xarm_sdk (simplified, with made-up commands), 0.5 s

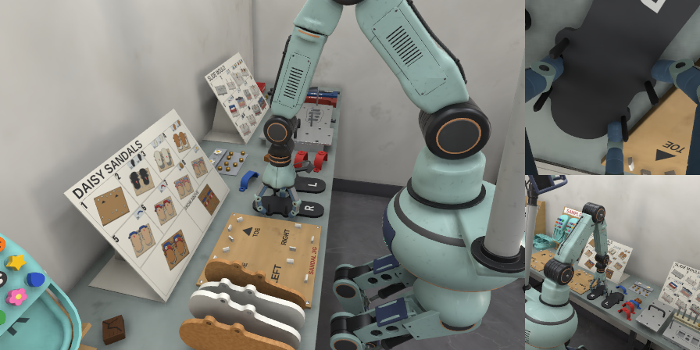R 340 -1 5, 0 1 -100, 0 100 1, 84, tips 0 -56 146, 41 24 146, -38 26 146. Base. Camera 201 724 587, 21 -81 -54, -97 -24 -1
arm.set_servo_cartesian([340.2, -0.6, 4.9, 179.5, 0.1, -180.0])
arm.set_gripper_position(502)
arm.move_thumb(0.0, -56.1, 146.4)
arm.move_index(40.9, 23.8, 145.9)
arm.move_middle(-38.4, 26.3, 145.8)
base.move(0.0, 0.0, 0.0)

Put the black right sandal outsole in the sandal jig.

arm.set_servo_cartesian([347.2, 40.7, 35.0, 180.0, 0.5, -180.0])
arm.set_gripper_position(392)
arm.move_thumb(0.0, -40.2, 145.0)
arm.move_index(30.3, 17.6, 144.6)
arm.move_middle(-24.7, 6.8, 142.0)
base.move(0.1, 0.0, 0.0)
